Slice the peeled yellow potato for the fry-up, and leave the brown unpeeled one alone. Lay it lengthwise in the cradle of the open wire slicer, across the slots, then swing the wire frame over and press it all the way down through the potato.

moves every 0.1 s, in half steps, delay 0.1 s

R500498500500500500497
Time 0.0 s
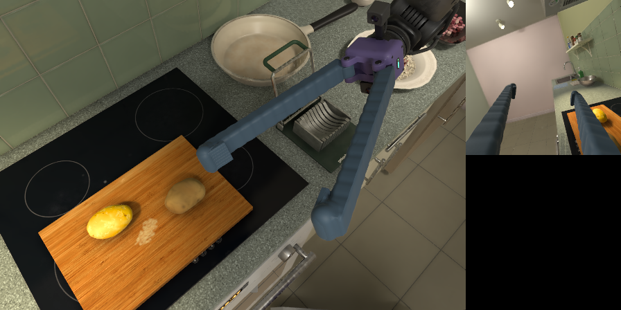C558 R505599299433507426435542563190e583493331

R494502501503500500500
R488508503507500498490
R471518505515500494500
R452530511522500491487
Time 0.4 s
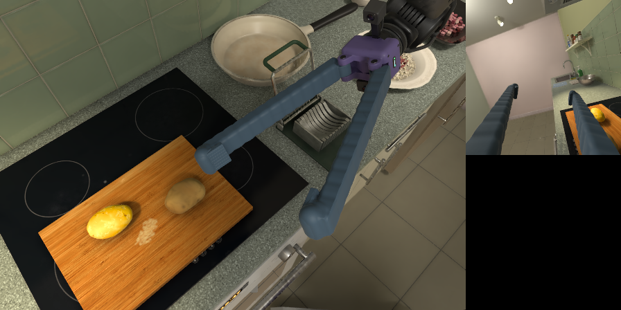C558 R502600299433510426435541565177e582492330

R439540514528502489500
R431546518532502487488
R430546517535502487500
R427548517538504486487
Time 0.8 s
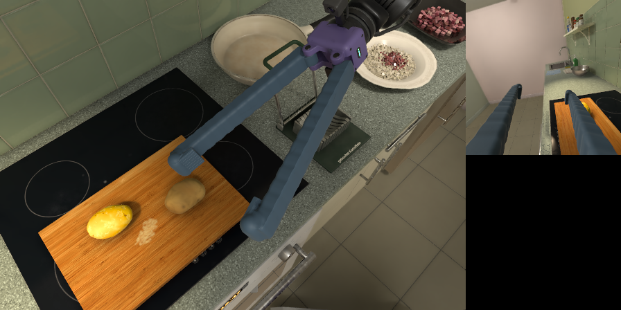C558 R488610302436531430437531571153e575486321

R428546518538504486500
R428546518538504486488
R426548522538504486500
R427546520537504488487
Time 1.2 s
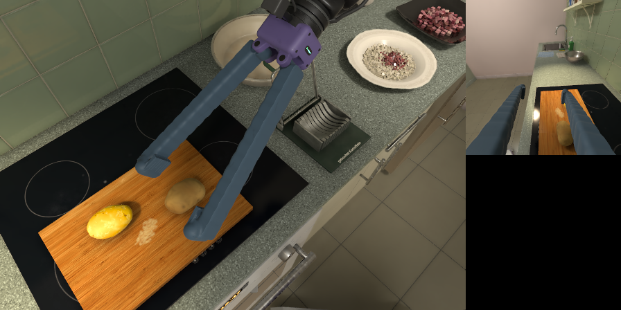C558 R472621306440555442440516578128e566479307

R430546520537504488500
R430546520537504488488
R428546518537504488500
R427546520537504488490
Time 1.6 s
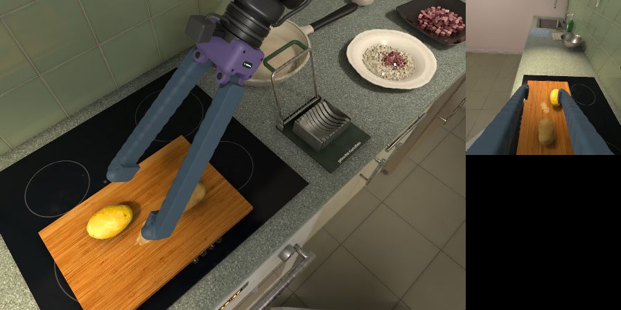C558 R456632309446574459441501580104e558475294

R431544521537504488500
R438540518533504490496
R453530512526504492500
R468518509518502496500
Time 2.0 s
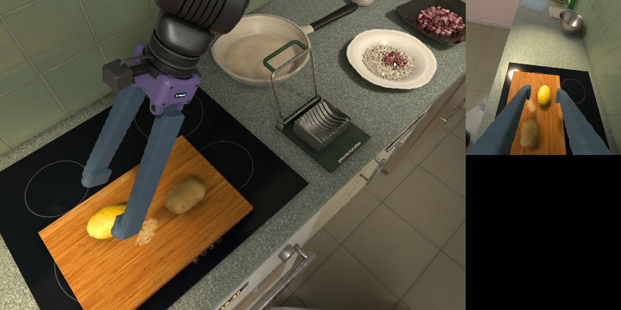C558 R441642313453586479441487580090e548474284

R484506505510502500500
R496500502504502501500
hold
hold
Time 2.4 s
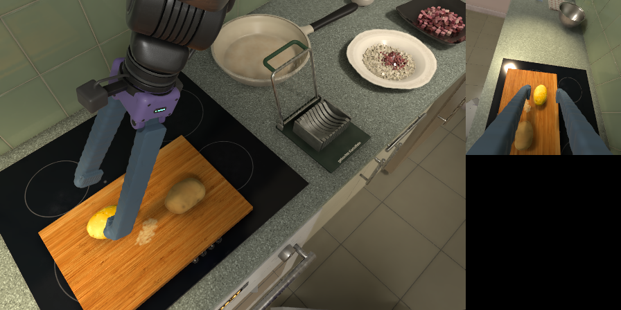C558 R437644314455588485441483579090e545474281

hold
hold
hold
R503496500
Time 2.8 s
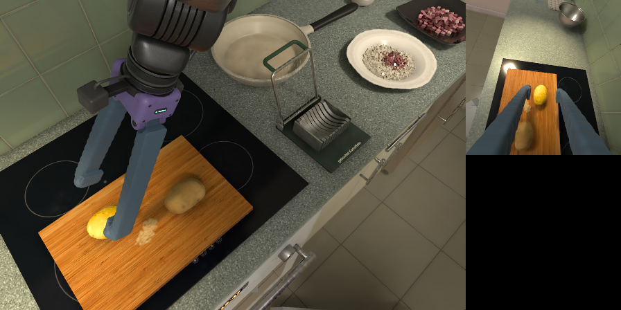C558 R437644314454588486442483579090e545474281

hold
R503496500
hold
hold
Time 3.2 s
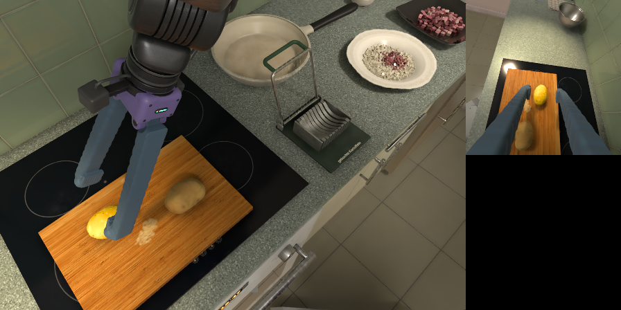C558 R438644314454588486442483579090e545474280

R501504498
R497514498500500500497
R494530495
R490542493500500500493
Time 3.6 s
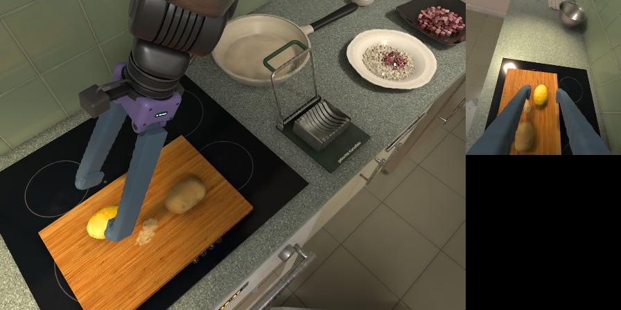C558 R437646313454588485441483579087e544474281

R489546494
R489544494500500500496
R490540497
R492536497
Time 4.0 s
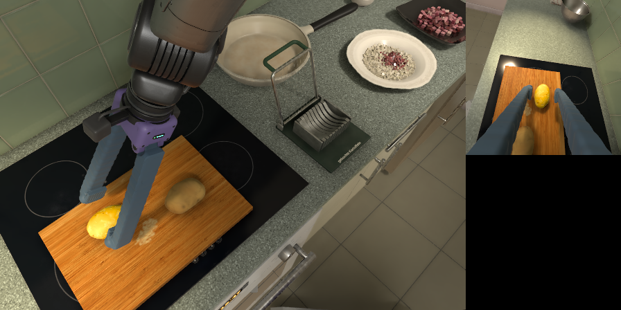C558 R435657312455588485441483579078e538479285

R494526498
R496516499
R498506499
hold
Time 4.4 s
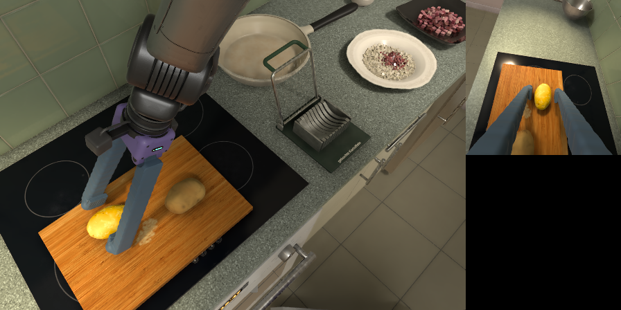C558 R433663312455588485441483579078e533483288

hold
R502496501502500501476
hold
hold
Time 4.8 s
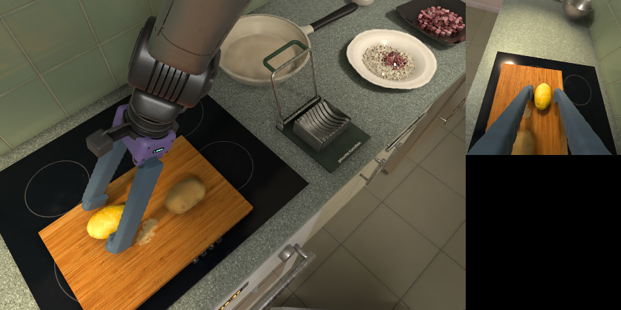C558 R433663312454588486441482579065e533483287

hold
hold
hold
R504486501
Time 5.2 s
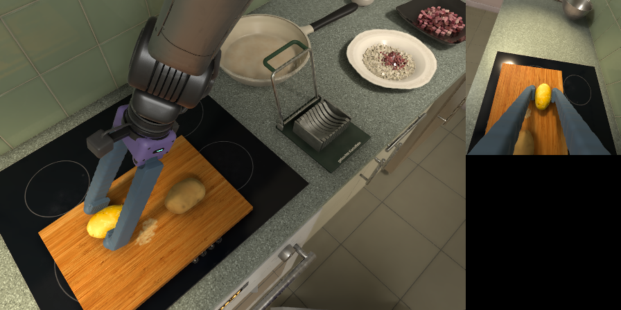C558 R433663312454588486441482579057e533482287

R506474502
R512452504500498500500
R520432507
R532416517502498501500
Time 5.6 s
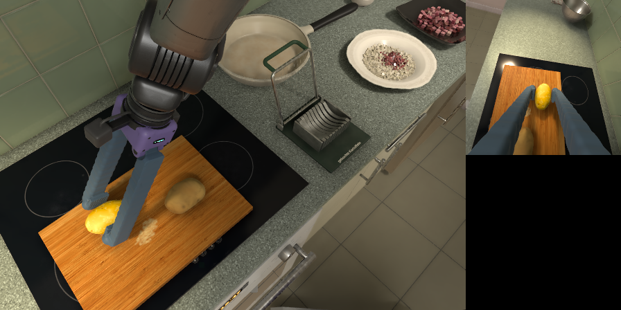C558 R435656312454588486441482579057e536480286

R547414523
R569434532502498501500
R585458540502496501500
R595480544
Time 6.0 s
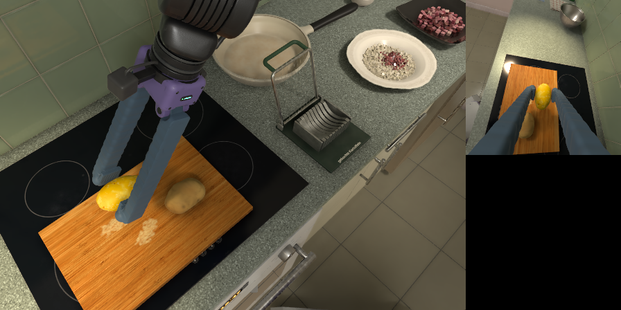C558 R447640319453587486440480577057e550472281

R598494547500498500500
R598500547503498500500
R599500545504498498500
R600498543502498497500
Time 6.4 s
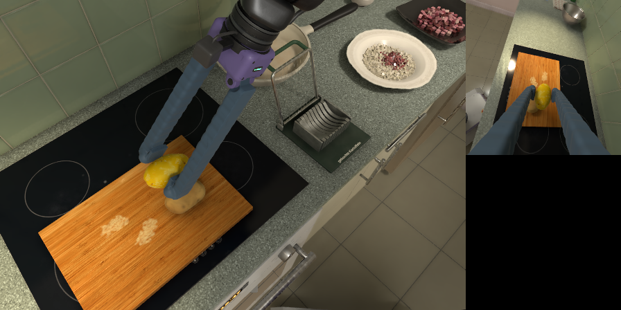C558 R468639329451586486439478576057e562469283

R598500547502498497500
R598502547501496498500
R599500545
R601500546502498497500
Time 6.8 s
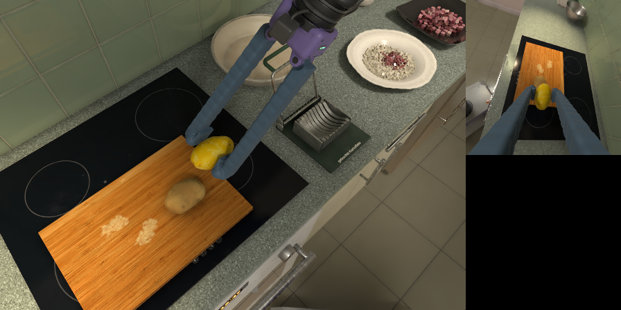C558 R489639340450586486438476575057e572468288

R599500545504498498500
R598500547504498498500
R597502548502498497500
R597504548502496497500
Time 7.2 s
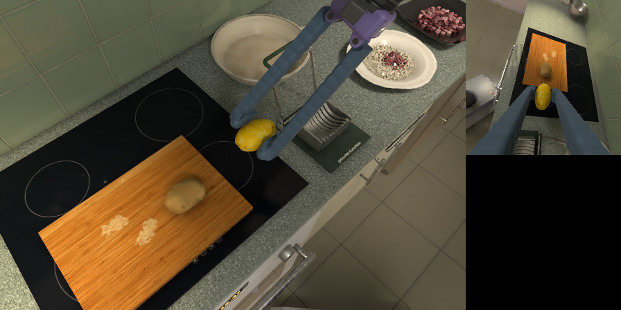C558 R511639350450585487437474574057e582469292

R594508551
R594512554498498493500
R590516556494500491500
R587522561491500488500
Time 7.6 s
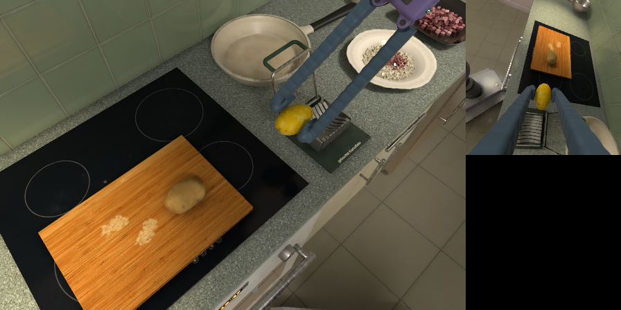C558 R531641362451586485436476573057e590472301

R584526558490500487500
R572526554491500488500
R558522546493500490500
R539516532496500492500
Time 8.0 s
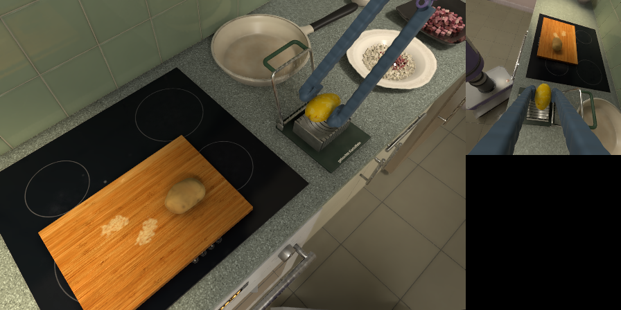C558 R548646374457588478434486574057e596480315

R523510520
R510502507
hold
R500500500501500498500
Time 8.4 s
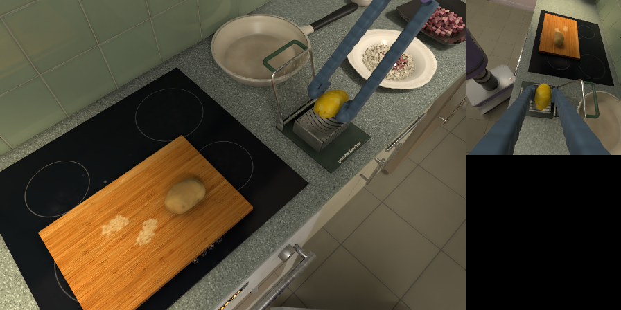C558 R552648378459588477434489574057e597484321

hold
hold
hold
R499496502
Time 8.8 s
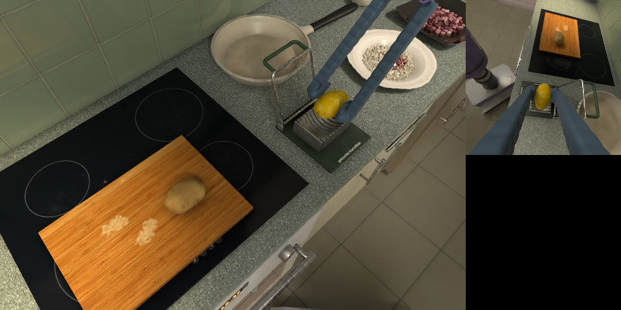C558 R552649378460589477434489574057e597484320

hold
hold
R500498500
hold
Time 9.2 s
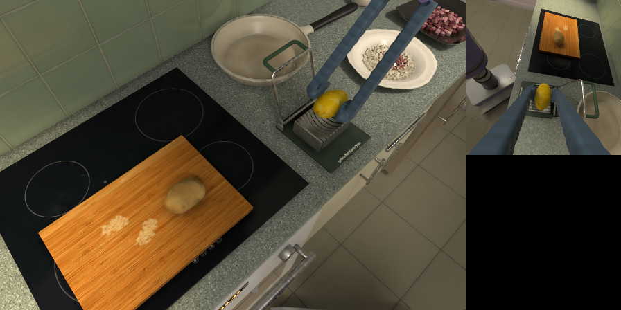C558 R552648378460589477434489574057e597484320

hold
R498506499497500498500
R497518500493498492500
R494530501490494490500
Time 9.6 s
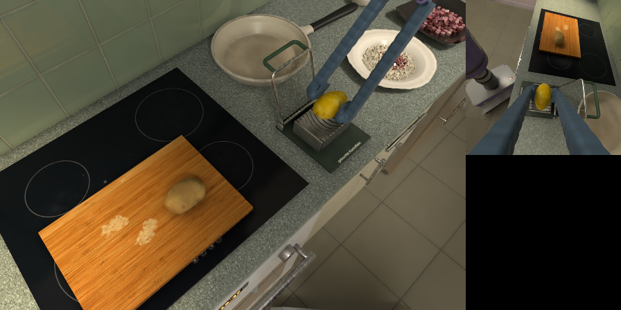C558 R552650378461589475433491574057e596484321

R494534501490494490500
R497532500494498495500
R500524500498500499500
R500518500
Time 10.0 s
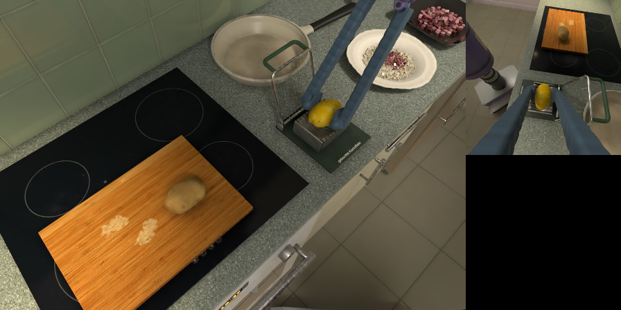C558 R551658378467589468431500572057e592491330

R498514499
R500508500
R503502500500500500516
R500500500
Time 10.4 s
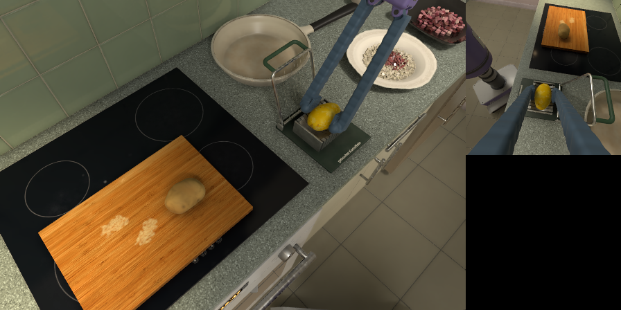C558 R551660378467589469431499572059e592492331

hold
hold
hold
hold
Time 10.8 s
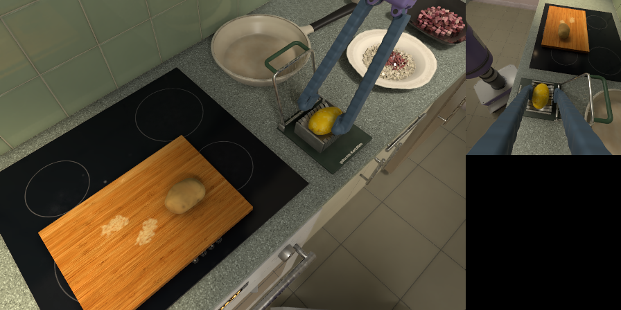C558 R551660378467589469431500572075e592493331

R500492500502500501500
R498480503505500504505
R494458508511502506500
R492440511514504508509
